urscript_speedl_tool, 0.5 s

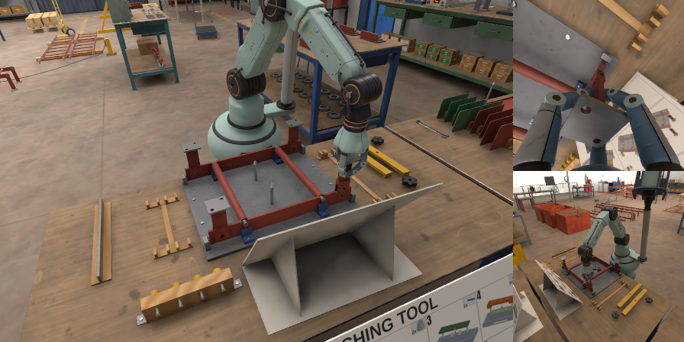R 242 532 719, -1 100 2, 38 2 -92, 3, tips 0 -15 145, 6 3 144, -5 3 144. Base. Camera 676, -2 58 81, 100 4 0

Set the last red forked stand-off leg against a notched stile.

speedl(in_tool([0.001, 0.001, 0.024, 0.00, 0.00, 0.00]), a=5)
rq_move(234)
set_thumb([0.000, 0.000, 0.000])
set_index([0.000, 0.000, 0.000])
set_middle([0.000, 0.000, 0.000])
set_base([0.000, 0.000, 0.000])
